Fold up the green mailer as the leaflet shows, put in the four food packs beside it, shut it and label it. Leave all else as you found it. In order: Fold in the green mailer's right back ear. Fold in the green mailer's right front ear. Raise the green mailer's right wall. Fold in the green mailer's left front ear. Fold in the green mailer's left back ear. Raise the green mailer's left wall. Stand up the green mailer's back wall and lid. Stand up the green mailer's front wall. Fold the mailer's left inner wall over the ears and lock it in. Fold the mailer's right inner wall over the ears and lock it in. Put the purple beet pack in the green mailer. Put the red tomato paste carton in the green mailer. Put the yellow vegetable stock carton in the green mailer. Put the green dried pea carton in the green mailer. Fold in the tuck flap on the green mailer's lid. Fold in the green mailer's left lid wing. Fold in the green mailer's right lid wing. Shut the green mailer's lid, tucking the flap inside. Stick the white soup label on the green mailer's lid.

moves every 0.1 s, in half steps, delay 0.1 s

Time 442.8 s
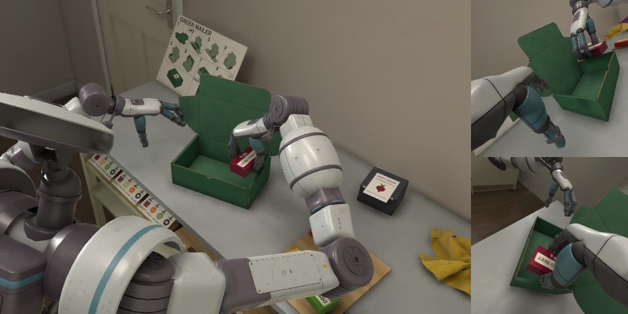C539 R514731531499600500418500557053t521519653i530592655m506594654e564718419 L445732565537592516416540465119t521514652i529372654m506370654e316744497

R483584522501486498500
R496582505503494500500
R501572498503496500500
R500560497
R498544499
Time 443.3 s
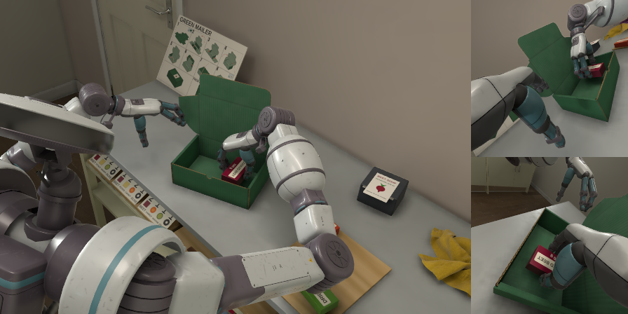C539 R508752538500600500411500546053t523519653i530592655m506593654e558725424 L445732565537591516416540465119t521514652i529372654m506370654e316744497

R498532499t500513498
R500516500
hold
R500500500500498500500
R500498500
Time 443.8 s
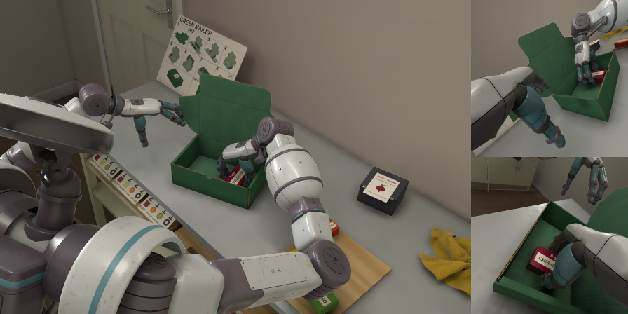C539 R508759538500600500411500546053t522519653i530592655m506593654e556729423 L445732565537591516416540465119t521514652i529372654m506370654e316744497

R500498500500500500500
hold
R500502500
R500504500
hold
hold
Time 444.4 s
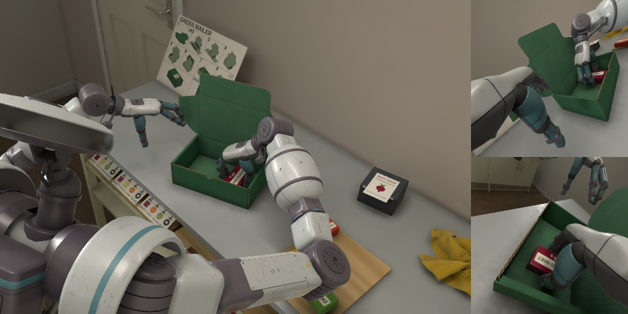C539 R508759538500600500411500545053t522519653i530592655m506593654e556729423 L445732565537591516416540465119t521514652i529372654m506370654e316744497

R500504500
R500508500
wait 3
Rt501508500i500494499m500499500
Rt500502500i500499500
R500506500t500499500i500501500m500501500
hold
Ri500501500m500501500
R500500500t500499500i500501500m500502500
R500476500t500496500i500504500m500504500
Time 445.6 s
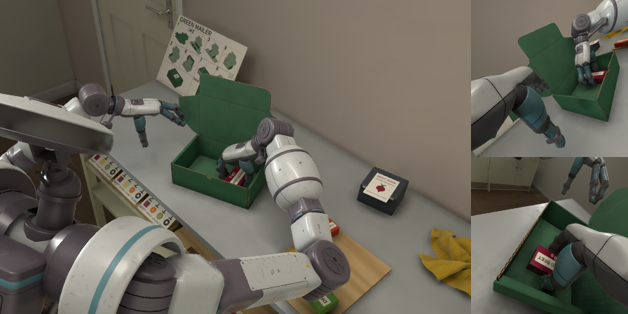C539 R508760538500600500411500545056t521517653i530594655m506594654e556729423 L445732565537591516416540465119t521514652i529372654m506370654e316744497

R502448501500502500500t500493500i500511500m500507500
R503414500t500493500m500508501e515460510
R509394492500504500500t500497500m500506501e522450507
R538402469500510500500e534456476 L500500500
R570432441499516502500t500501500e546472437
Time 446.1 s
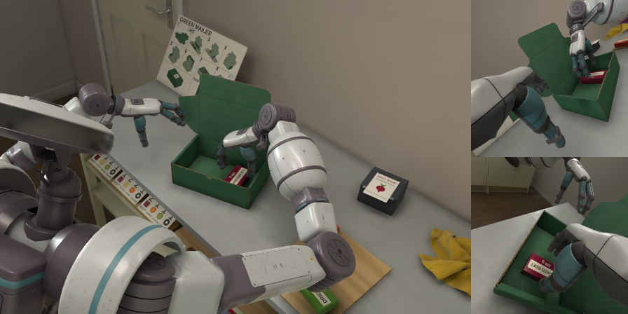C539 R509743537500600501412500547073t521510653i530604655m506603655e559722425 L445732565537591516416541465119t521514652i529372654m506370654e316744497

R592466420499520502500m500501500e550486405
R600490413499520502500e549490391
R601502412499520502500e544486387
R600500413498520499500
R600500413498520499500
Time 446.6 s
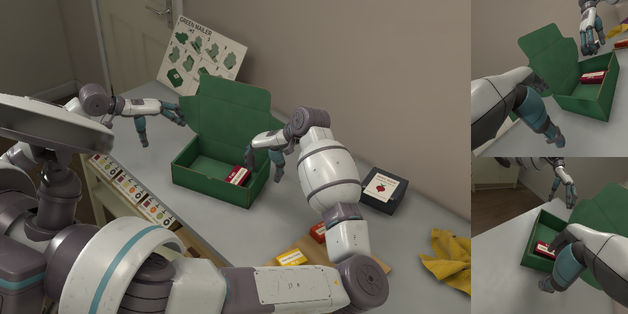C539 R532734517499600501421499562073t521511653i530605655m506605655e572717400 L445732565537591516416541465119t521514652i529372654m506370654e316744497

R601500412497520500500
R601502412499520502500
R600504413500520500500
R597510416498520499500e511460393
R587520426498518499500e506460405
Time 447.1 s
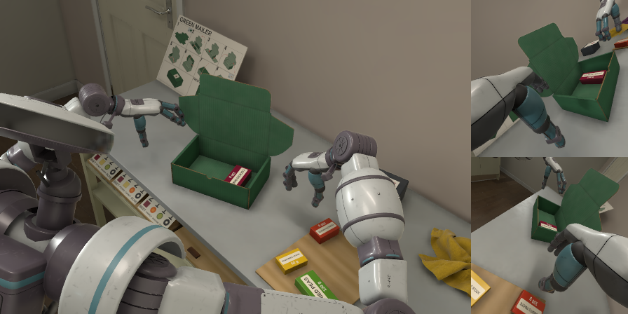C539 R559734494499600501434499575073t521511653i530605655m506605655e579710369 L445732565538591516416541465119t521514652i529372654m506370654e316744497

R557536451498514499500
R527548476498510499500
R508532493
R501512498
R500500500500500500500
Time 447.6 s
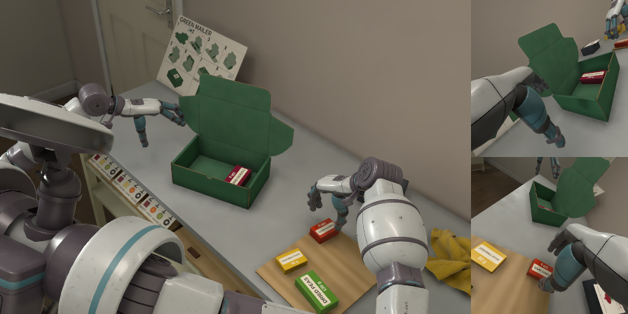C539 R573743483500600500444500583073t521511653i530605655m506605655e579705353 L445732565537591516416541465119t521514652i529372654m506370654e316744497

hold
hold
hold
R498520503
R498540503
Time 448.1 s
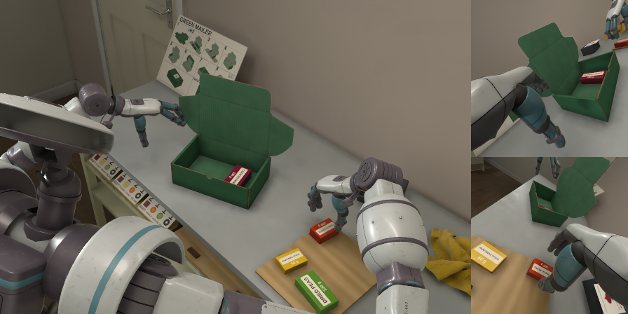C539 R573743483500600500444500583073t521511653i530605655m506605655e579705353 L445732565537591516416540465119t521514652i529372654m506370654e316744497

R499552502
R500550500500502500500
R500546500
R500540500
R500524500
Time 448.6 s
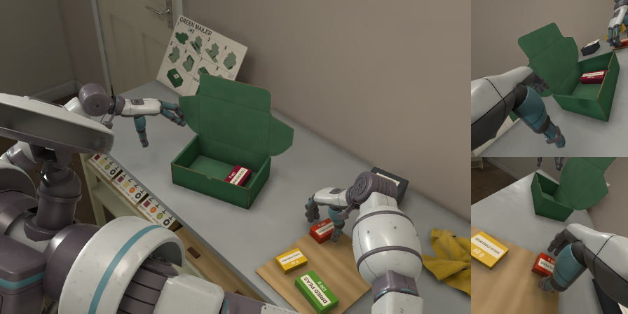C539 R573756483500600500444500583073t521511653i530605655m506605655e578709353 L445732565537591516416540465119t521514652i529372654m506370654e316744497

hold
hold
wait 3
R502498501
hold
hold
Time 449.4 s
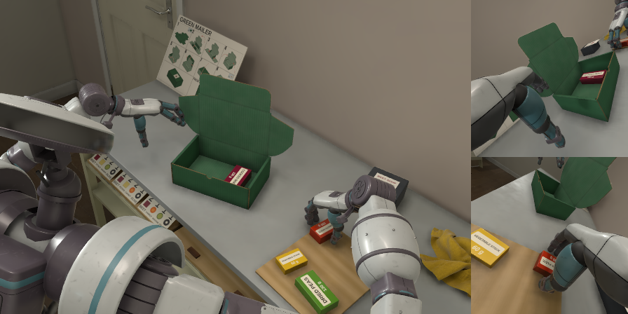C539 R573758483500600500444500583073t521511653i530605655m506605655e578710353 L445732565537591516416540465119t521514652i529372654m506370654e316744497

hold
R500502500t500503500i500498500m500497500
Rt500506500i500495500m500495500
R500502500m500495500
Rt500505500i500495500m500495500
Rt500504500i500495500m500494500
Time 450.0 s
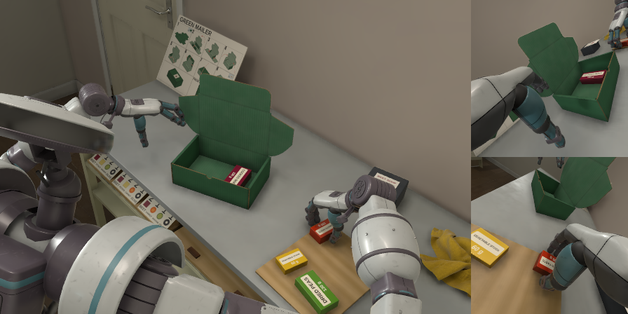C539 R573758483500600500444500583063t521516653i530600655m506600655e578710353 L445732565537591516416540465119t521514652i529372654m506370654e316744497

Rt500504500i500495500m500494500
Rt500503500i500495500m500494500
Rt500504500i500495500m500494500
Rt500504500i500495500m500494500
Rt500504500i500494500m500494500
